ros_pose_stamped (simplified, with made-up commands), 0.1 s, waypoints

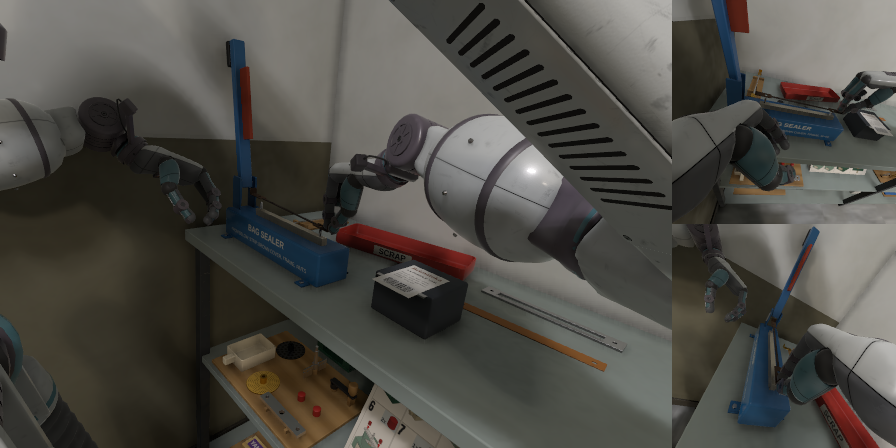R 466 62 123, 0 33 -95, 27 91 31, 0, tips 21 50 152, 26 66 155, 9 55 79. L 293 273 107, 6 -71 -70, -98 -19 11, 30, tips 21 -33 153, 30 -83 155, 6 -83 155. Base. Camera -27 -439 334, 68 68 -29, 72 -68 10
right_pose: {position: {x: 0.4665, y: 0.0623, z: 0.1232}, orientation: {x: -0.133, y: -0.977, z: -0.164, w: 0.022}}
right_gripper: {position: 0.0000}
right_thumb: {thumb_x: 0.0214, thumb_y: 0.0505, thumb_z: 0.1520}
right_index: {index_x: 0.0258, index_y: 0.0656, index_z: 0.1546}
right_middle: {middle_x: 0.0087, middle_y: 0.0552, middle_z: 0.0788}
left_pose: {position: {x: 0.2928, y: 0.2727, z: 0.1066}, orientation: {x: 0.725, y: -0.571, z: 0.263, w: 0.281}}
left_gripper: {position: 0.0300}
left_thumb: {thumb_x: 0.0214, thumb_y: -0.0326, thumb_z: 0.1533}
left_index: {index_x: 0.0297, index_y: -0.0827, index_z: 0.1546}
left_middle: {middle_x: 0.0057, middle_y: -0.0834, middle_z: 0.1546}
base: {forward: 0.0000, left: 0.0000, turn_left: 0.000}

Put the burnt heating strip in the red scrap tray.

right_pose: {position: {x: 0.4722, y: 0.0593, z: 0.1292}, orientation: {x: -0.133, y: -0.978, z: -0.160, w: 0.020}}
right_thumb: {thumb_x: 0.0244, thumb_y: 0.0758, thumb_z: 0.1410}
right_index: {index_x: 0.0298, index_y: 0.0392, index_z: 0.1419}
right_middle: {middle_x: 0.0087, middle_y: 0.0552, middle_z: 0.0787}
left_pose: {position: {x: 0.2931, y: 0.2723, z: 0.1068}, orientation: {x: 0.724, y: -0.574, z: 0.264, w: 0.277}}
left_gripper: {position: 0.0306}
left_thumb: {thumb_x: 0.0216, thumb_y: -0.0327, thumb_z: 0.1534}
left_index: {index_x: 0.0297, index_y: -0.0830, index_z: 0.1546}
left_middle: {middle_x: 0.0057, middle_y: -0.0834, middle_z: 0.1547}
base: {forward: 0.0000, left: -0.0001, turn_left: 0.000}
